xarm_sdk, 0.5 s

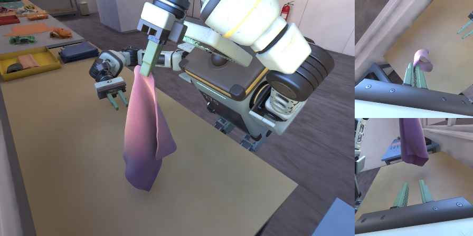R 537 -124 191, 3 94 -35, 100 -3 1, 29. L 557 149 440, 42 -8 -90, -77 -56 -31, 4. Base. Camera 750 516 626, -48 -63 -61, -80 60 0
right.set_servo_cartesian([537.3, -123.8, 191.4, 178.1, -69.7, 90.2])
right.set_gripper_position(221)
left.set_servo_cartesian([556.7, 149.5, 440.0, -161.1, -17.5, -59.8])
left.set_gripper_position(33)
base.move(0.0, 0.0, 0.0)

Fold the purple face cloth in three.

right.set_servo_cartesian([535.4, -116.9, 190.7, 177.9, -74.4, 89.7])
right.set_gripper_position(222)
left.set_servo_cartesian([549.9, 138.6, 440.7, -166.9, -22.3, -39.1])
left.set_gripper_position(21)
base.move(0.0, -0.1, 0.0)
